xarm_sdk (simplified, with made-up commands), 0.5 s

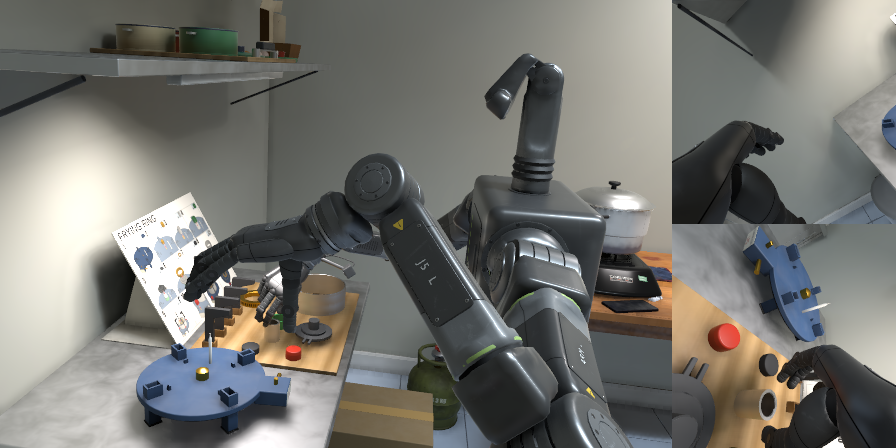R 483 -202 936, 40 -14 -91, 35 94 0, 52, tips 15 13 124, 24 80 126, 6 81 125, -10 40 66, -21 39 60. L 371 363 1223, 30 0 -95, -95 0 -30, 96, tips 15 12 123, 21 -106 124, 4 -106 125, -13 -107 122, -28 -104 102. Base. Camera 182 963 1510, 13 -95 -28, -99 -16 5
right.set_servo_cartesian([483.5, -202.1, 935.5, 179.9, 25.0, 159.7])
right.set_gripper_position(460)
right.move_thumb(15.2, 13.4, 124.4)
right.move_index(23.7, 80.3, 125.6)
right.move_middle(6.2, 80.6, 125.1)
right.move_ring(-10.0, 40.2, 65.8)
right.move_little(-21.2, 39.1, 59.5)
left.set_servo_cartesian([371.1, 363.0, 1222.9, -162.6, 0.0, -90.1])
left.set_gripper_position(850)
left.move_thumb(15.0, 12.0, 123.1)
left.move_index(21.1, -105.7, 124.2)
left.move_middle(4.0, -106.2, 125.3)
left.move_ring(-12.6, -106.9, 121.5)
left.move_little(-28.1, -104.4, 102.2)
base.move(0.0, 0.0, 0.0)

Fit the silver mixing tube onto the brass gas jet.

right.set_servo_cartesian([483.3, -201.9, 916.1, 179.8, 25.0, 159.7])
right.set_gripper_position(311)
right.move_thumb(15.3, 21.4, 124.5)
right.move_index(23.7, 70.0, 125.6)
right.move_middle(6.1, 71.3, 125.1)
right.move_ring(-10.1, 40.7, 65.3)
right.move_little(-21.7, 38.9, 59.6)
left.set_servo_cartesian([371.0, 362.7, 1223.0, -162.6, 0.0, -90.1])
base.move(-0.1, 0.0, 0.0)
